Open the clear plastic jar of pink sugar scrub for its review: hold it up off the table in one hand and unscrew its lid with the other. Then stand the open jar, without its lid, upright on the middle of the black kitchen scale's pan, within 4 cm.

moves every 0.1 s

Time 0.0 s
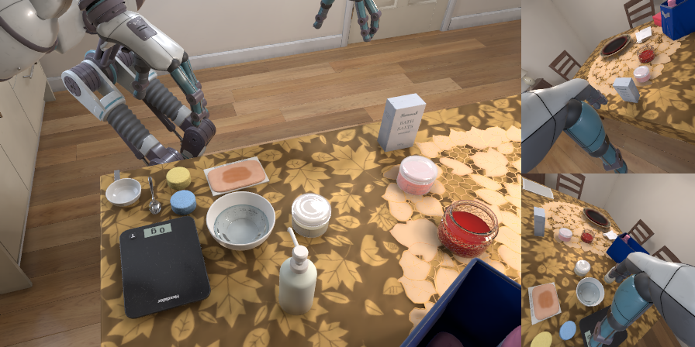C545 R454611408500600500587500450119t521486652i530630654m506630655e332610403 L553628514500600499413500549119t522514652i530370654m506370654e553610634

hold
L501500497t500497501i500503501m500504500
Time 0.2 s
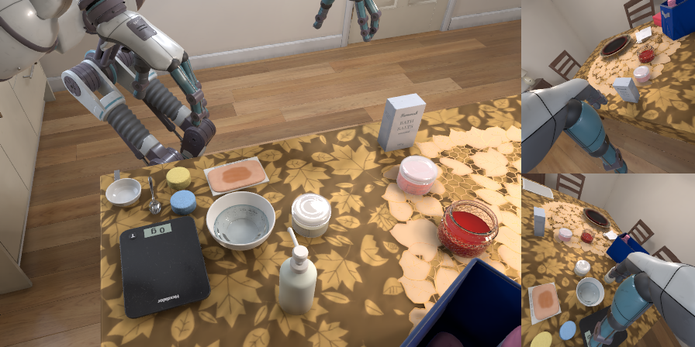C545 R454611408500600500587500450119t521486652i530630654m506630655e332610403 L553628514500600499413500549119t522514652i530370654m506370654e553610634

L503501493t500496501i500505501m500505500
L508502485500499500500t500496501m500505500
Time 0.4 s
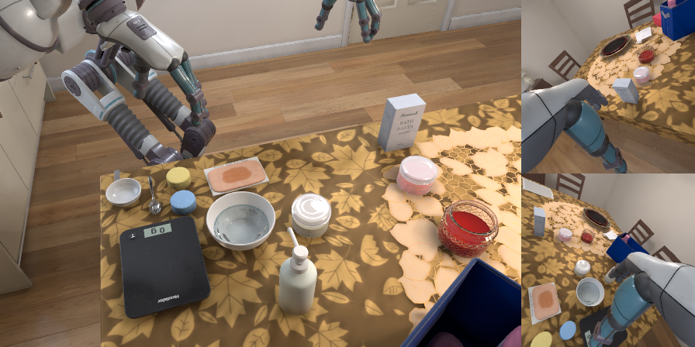C545 R454611408500600500587500450119t521486652i530630654m506630655e332610403 L554628512500600499413500548116t522510653i530375655m506374654e553610632

L512503476500498500500t500496501i500504500m500505500
L517505465500498500500t500495501i500502500m500502500
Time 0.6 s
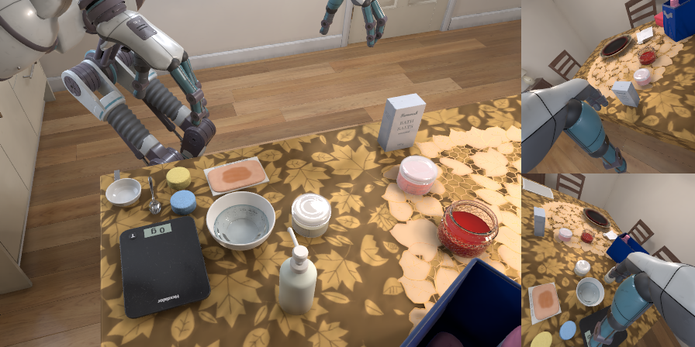C545 R454611408500600500587500450119t521486652i530630654m506630655e332610403 L557628506499600500412500547111t522508653i530377655m506377654e555611628

L521506456500497499500t500486503i500508502m500504501e507499459
L523507451500497499500t500499500i500501500m500501500e506498454
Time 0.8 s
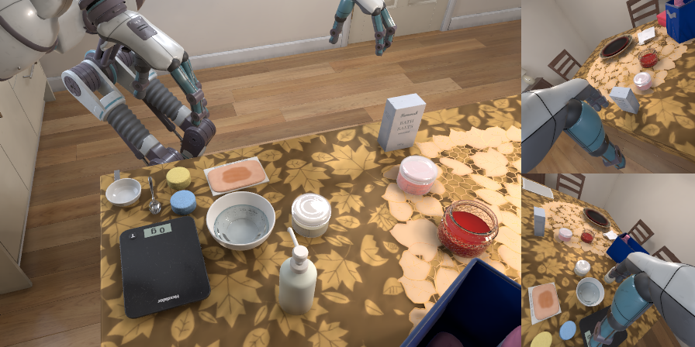C545 R455611408499600500587500450119t521486652i530630654m506630655e332610403 L562630497500600500411500545101t522501655i530381656m506378655e556611619

L524506449500497499500t500495501i500505501m500503500e504499452
L524507448500497499500t500490501i500507501m500505500e502500451
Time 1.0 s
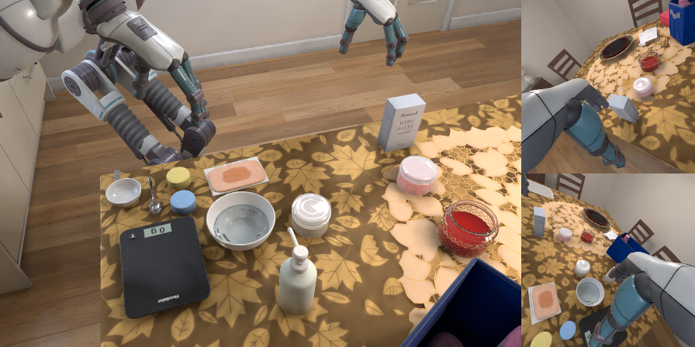C545 R454611408499600500587500450119t521486652i530630654m506630655e332610403 L567631486499600501410499543100t522501655i530382656m506379655e557610609

L525507448499496499500t500503499i500498499m500499500e500499452
L525510449499496499500t500508498i500494499e498501453
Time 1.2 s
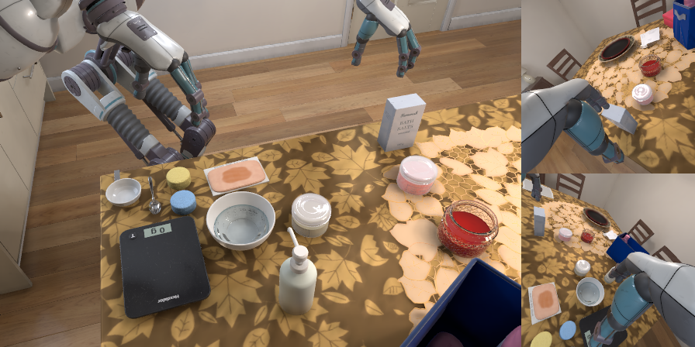C545 R454611408499600500587500450119t521486652i530630654m506630655e332610403 L572633475499600501409499540098t522499655i530383656m506380655e557610598

L525511449499497499500e496501453
L524513449499497498500t500504499i500497499e494501453
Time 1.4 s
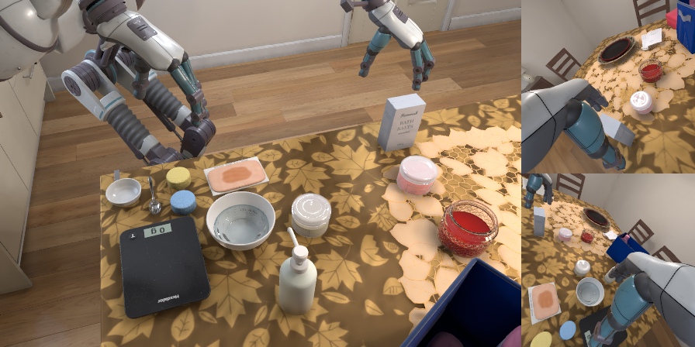C545 R454611408499600500587500450119t521486652i530630654m506630655e332610403 L577636464499600501408498538107t522506654i530378655m506378655e556610588

L524516450499497498500e492502453
L523519451499497498500e490503454
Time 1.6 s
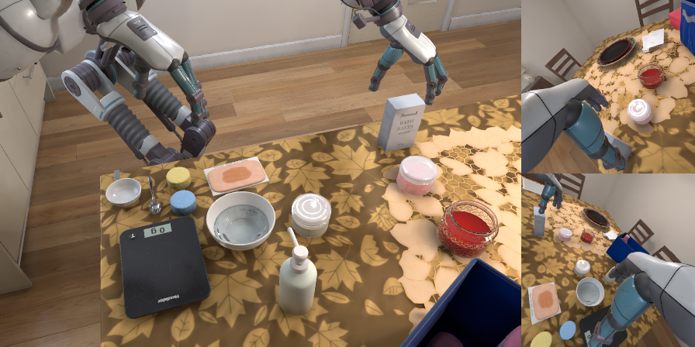C545 R454611408499600500587500450119t521486652i530630654m506630655e332610403 L582639453499600501407499536108t521506653i530378654m506378655e554610577

L523523453499496499500
L521528456499496499500
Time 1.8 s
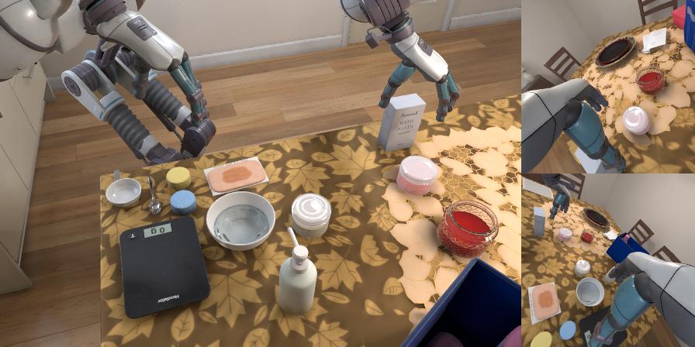C545 R454611408499600500587500450119t521486652i530630654m506630655e332610403 L587644444499600501406498533108t521506653i530378654m506378655e552611567

L519534460499497498500
L515536469499497498500
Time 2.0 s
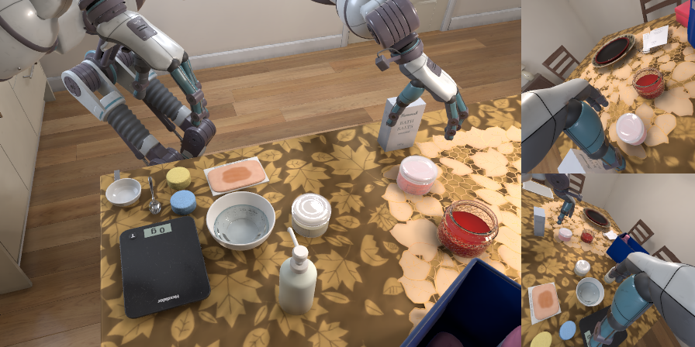C545 R454611408499600500587500450119t521486652i530630654m506630655e332610403 L591652436499600501405499532108t521506653i530378654m506378655e548614558

L511534479e490513480
L507526487498498499500e494509489
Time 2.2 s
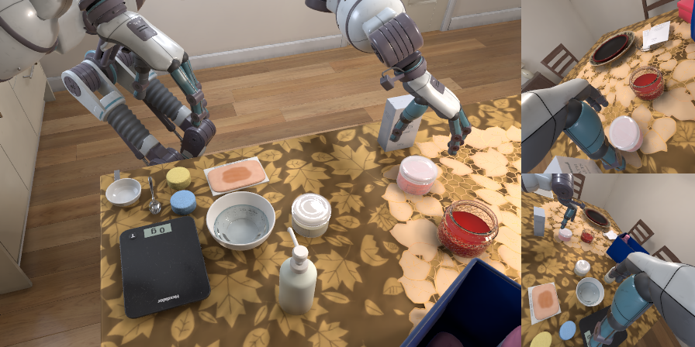C545 R454611408499600500587500450119t521486652i530630654m506630655e332610403 L593659432499600501405499530108t521506653i530378654m506378655e546617552

L504517493
L502510497
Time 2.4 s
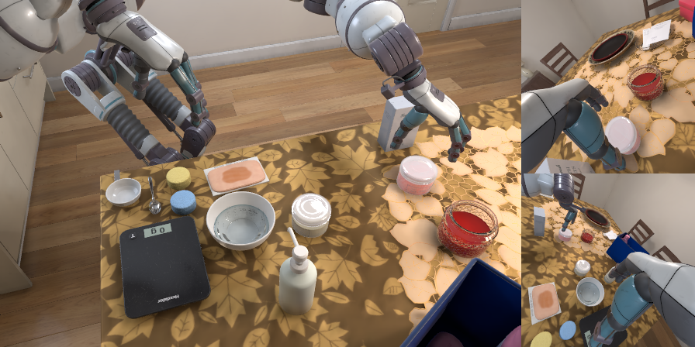C545 R454611408499600500587500450119t521486652i530630654m506630655e332610403 L593662430499600500404499529108t521506653i530378654m506378655e545618551

hold
hold
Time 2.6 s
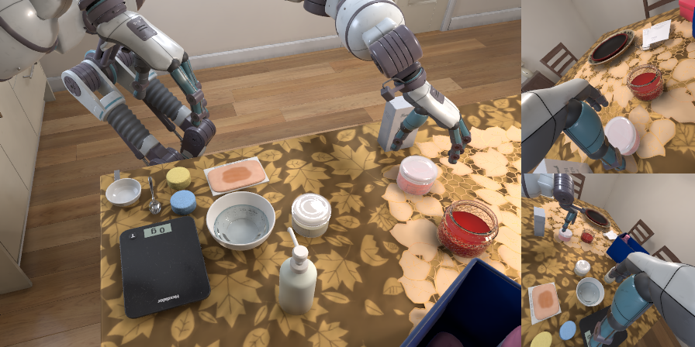C545 R454611408500600500587500450119t521486652i530630654m506630655e332610403 L594662430500600500404500529108t521506653i530378654m506378655e545619551

hold
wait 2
R503501501500501499500 L501503500
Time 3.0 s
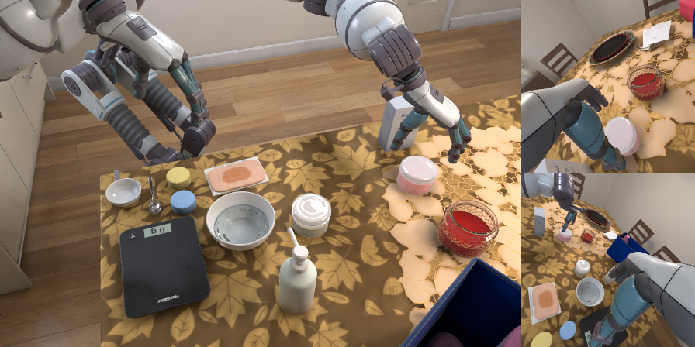C545 R454611408500600500587500450119t521486652i530630654m506630655e332610403 L594662430500600500404500529108t521506653i530378654m506378655e545619551

R507502502 L501508500
R513504503501503497500 L501515500
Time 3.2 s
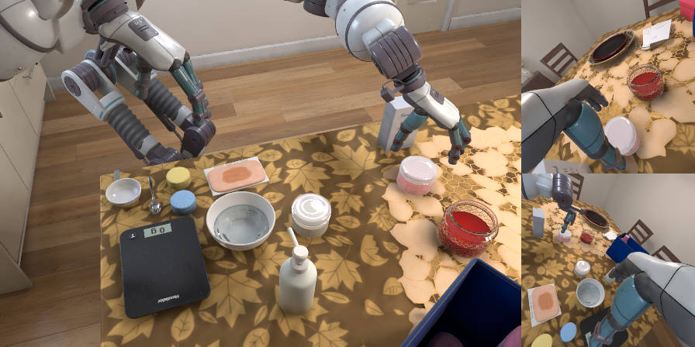C545 R456611408500600500586500449119t521486652i530630654m506630655e332609403 L594664430500600500404500529108t521506653i530378654m506378655e545619551

R519505504502505495500 L501522500t500499500i500503500m500501500
R526507505502506493500 L500525501t500495500i500506500m500505500
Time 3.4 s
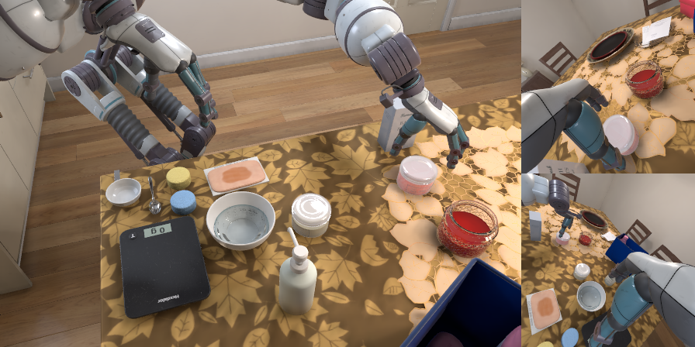C545 R460612409504600501584498446119t521486652i530630654m506630655e332607403 L594668430500600500404500529107t522506653i530378654m506378655e544622551

R532509507503507492500 L500524501t500492500i500509500m500508500
R538511508504509490500 L500517500t500490500i500510500m500510500
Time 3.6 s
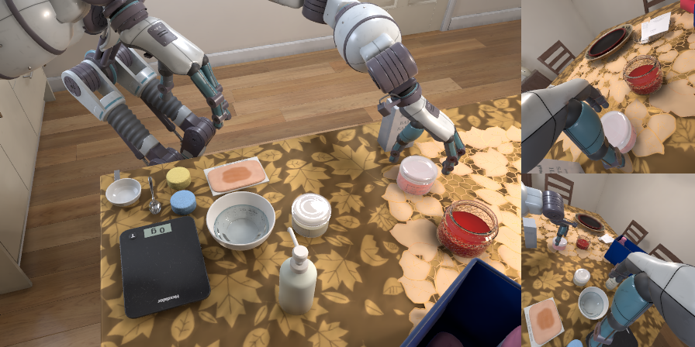C545 R467614410509600503581494442119t521486652i530630654m506630655e334601403 L594673431500600500404500529098t522501654i530384654m506383655e544625551

R542513509504510488500 L500512500t500490500i500510500m500511500
R543514509504510487500 Lt500490500i500501500m500505500
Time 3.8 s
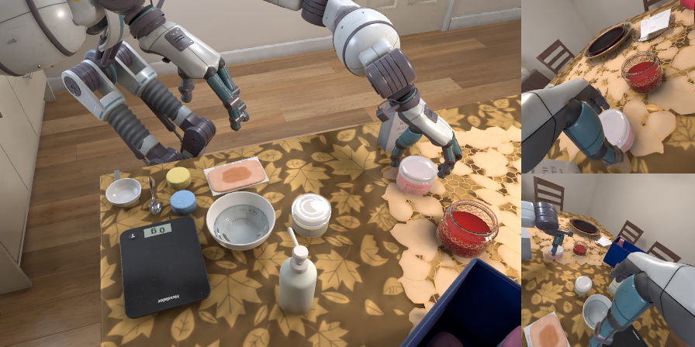C545 R476617412517598505576490436119t521486652i530630654m506630655e336594402 L594676430500600500404500529086t522495653i530389654m506389655e544626551

R543514510505510486500 L500502500i500507501m500501500
R542514509506509485500 Lt501477499i500517500m500505499
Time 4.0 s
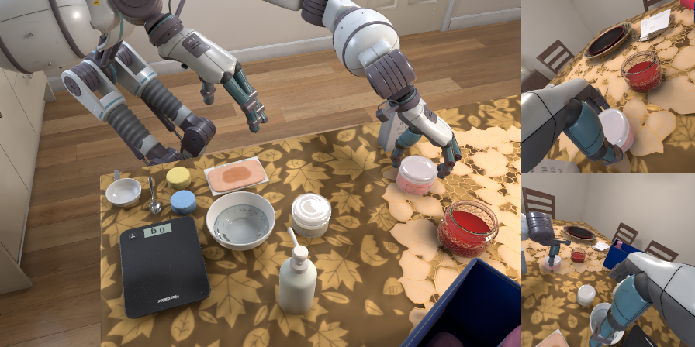C545 R486619414527596506570485430119t521486652i530630654m506630655e340586402 L594676430500600500404500529084t522494653i530389654m506389655e544626551

R541514508506509485500 Lt502464497i500527499m500512499
R540514507506510486500e530478495 Lt502463496i499527498
